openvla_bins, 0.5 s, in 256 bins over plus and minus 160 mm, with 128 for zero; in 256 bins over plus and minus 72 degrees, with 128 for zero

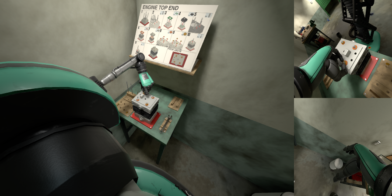R 577 178 26, 1 70 71, 68 -52 51, 96, tips 15 -12 123, 21 106 124, 4 106 125, -13 107 122, -28 104 102. L -15 -33 668, 1 70 71, -45 -63 63, 2, tips 18 -34 106, 18 -57 108, 7 -44 63, -10 -41 57, -22 -41 51. Base. Head 43 45. Camera 641, -1 -70 -71

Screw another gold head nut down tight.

128 128 128 128 128 128 255 128 128 128 128 128 128 128 128 128 128 128 128 128 128 128 128 128 128 128 128 128 15 128 134 130 127 121 131 128 128 128 128 127 127 127 128 128 128 128 128 128 128
